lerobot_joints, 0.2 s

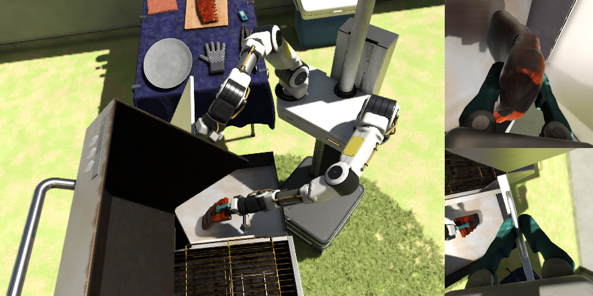R joints 16 25 42 65 135 -61 -24, 627 -123 1329, 67 -18 -72, 54 -55 64, 0. L joints 12 101 56 70 140 10 -135, 579 -140 824, 53 -70 -48, 29 -38 88, 30. Torso joints 724. Camera 965 391 2165, -38 -45 -81, -65 75 -11
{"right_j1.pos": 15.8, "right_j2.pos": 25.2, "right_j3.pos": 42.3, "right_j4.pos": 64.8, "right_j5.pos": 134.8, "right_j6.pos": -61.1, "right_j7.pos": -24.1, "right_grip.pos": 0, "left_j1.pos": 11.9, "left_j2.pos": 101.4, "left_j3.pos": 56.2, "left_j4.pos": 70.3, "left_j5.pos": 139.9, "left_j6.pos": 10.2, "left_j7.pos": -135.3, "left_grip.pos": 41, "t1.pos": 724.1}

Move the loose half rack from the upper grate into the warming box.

{"right_j1.pos": 16.4, "right_j2.pos": 24.0, "right_j3.pos": 42.5, "right_j4.pos": 65.9, "right_j5.pos": 135.3, "right_j6.pos": -60.8, "right_j7.pos": -23.8, "right_grip.pos": 0, "left_j1.pos": 7.4, "left_j2.pos": 102.9, "left_j3.pos": 53.1, "left_j4.pos": 63.9, "left_j5.pos": 138.9, "left_j6.pos": 7.8, "left_j7.pos": -131.2, "left_grip.pos": 36, "t1.pos": 725.5}
